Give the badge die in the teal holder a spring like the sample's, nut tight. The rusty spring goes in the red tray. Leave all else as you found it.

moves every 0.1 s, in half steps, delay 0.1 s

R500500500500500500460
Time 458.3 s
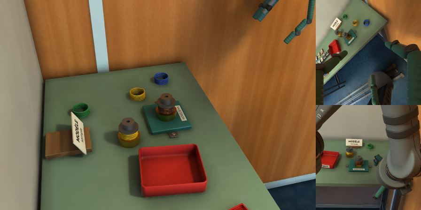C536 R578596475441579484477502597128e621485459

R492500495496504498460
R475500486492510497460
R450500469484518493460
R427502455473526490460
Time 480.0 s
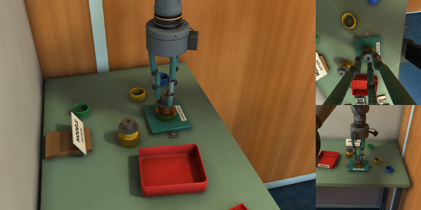C536 R506624430499600501558500581029e551512423

hold
R502498502500516500510
R502500502500534500500
R502500502500558500500e502506504
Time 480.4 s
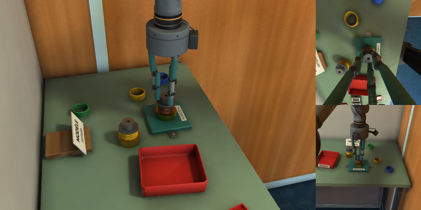C536 R506624430499600500563500578033e551512423

R500502500500578500500
R500502500500594500500
R498500498500604500500
R500500498500608500500
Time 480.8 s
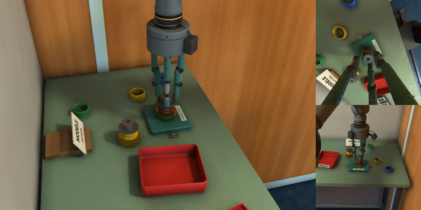C536 R506624431500600501596500528040e551512423

R502500500500610500500
R500500500500610500500
R498500500500612500500
R500500498500610500500
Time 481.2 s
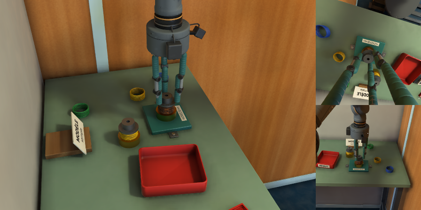C536 R506624430500600500586500449040e550512422

R500500500500610500500
R500500500500610500500
R500500500500610500500
R500500500500610500500
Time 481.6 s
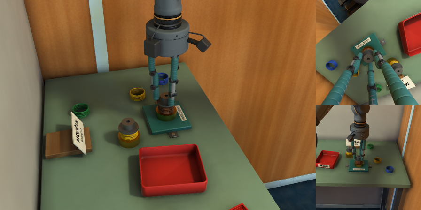C536 R506624430500600500520500402040e549511421

R500500500500608498500
R500500500500608498500
R500500500502610500500
R500500500502610500500
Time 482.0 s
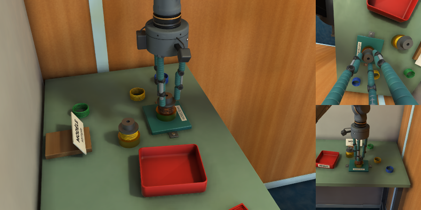C536 R506624430501600499442500418040e548511420

R500500500502610500500
R500500500502610500500
R500500500500608500500e502498502
R500500500500610500500
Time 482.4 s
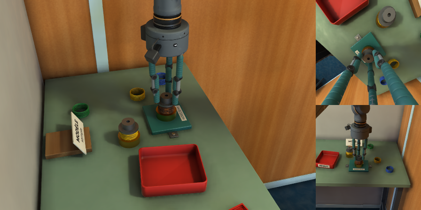C536 R506624430500600500401500487040e547510419

R500498502500610500500
R500500498502610500500
R500500498502608500500
R500500498502608500500
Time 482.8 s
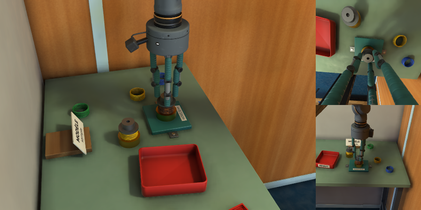C536 R506624430500600500423500564040e547510418

R500500502500610500500
R500500500500610500500
R500500500500604500500
R500500498502586500500
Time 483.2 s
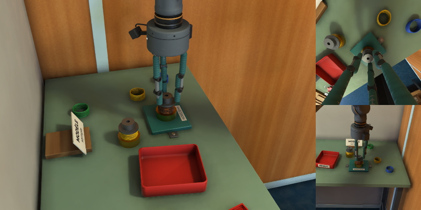C536 R506624430499600499494500600040e547510416

R500500500502560498500
R500500500500530500500
R500500502500508500500
hold
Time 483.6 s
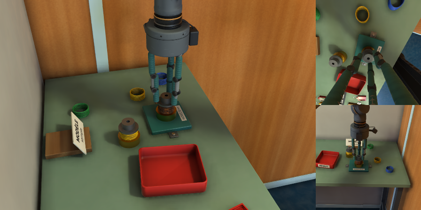C536 R506624430499600500531500595040e547510416

hold
R500500500500484500481
R500500500500466500500
R500500500500444500500
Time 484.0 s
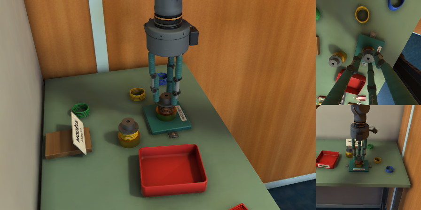C536 R506624430500600500523500597036e547510416

R500500500500422500500
R502500498500404500500
R502500500498396500500
R502500500498392500500
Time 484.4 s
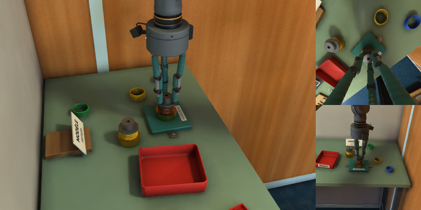C536 R506624430499600500463500593030e547510417

R502498500500390500500
R502498500500388500500
R502498500500390500500
R502498500500390500500
